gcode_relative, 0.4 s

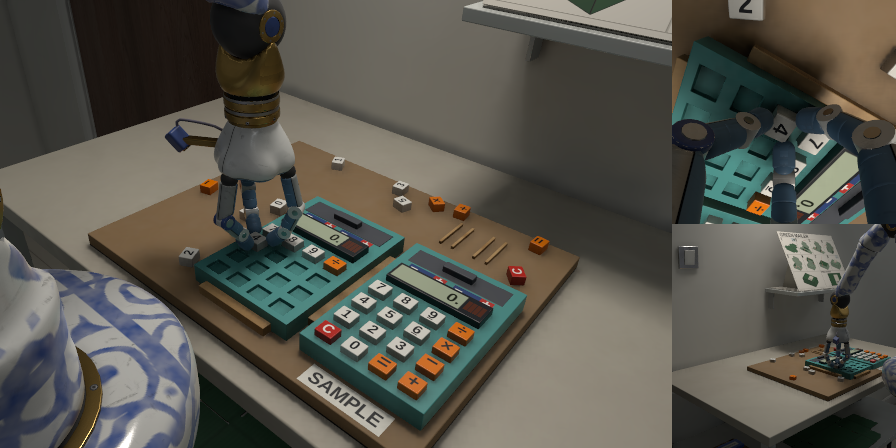R 410 97 860, -1 -2 -100, 100 -1 -1, 20, tips 0 -18 146, 16 10 146, -16 9 146. Base. Camera 17 -328 1252, 66 51 -55, 64 -77 5

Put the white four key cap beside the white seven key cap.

G91 G1 X0.0 Y0.5 Z0.7 A0.0 B0.0 C0.0 S26.5
M100 (thumb) 0.0 -8.6 2.2
M100 (index) 8.1 4.6 2.3
M100 (middle) -9.0 5.6 3.2
